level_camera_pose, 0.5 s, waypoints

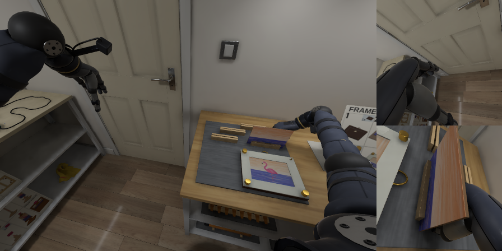R 468 563 504, -2 99 -10, -87 4 49, 13, tips 15 32 124, 23 60 125, 6 60 125, -9 40 60, -21 40 54. L -294 245 412, 0 100 0, 29 0 -96, 96, tips 15 12 123, 21 -106 124, 4 -106 125, -13 -107 122, -28 -104 102. Base. Camera 587, 0 66 75, 100 0 0
R617641376498599490413504549013t500500500i500500500m500500500r500500500l500500500 L426561353500600500529500404096t500500500i500500500m500500500r500500500l500500500 B500500500

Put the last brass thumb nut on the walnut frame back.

R617636376498599490413504549000t502515495i499492497m500493497r499502497l500501498
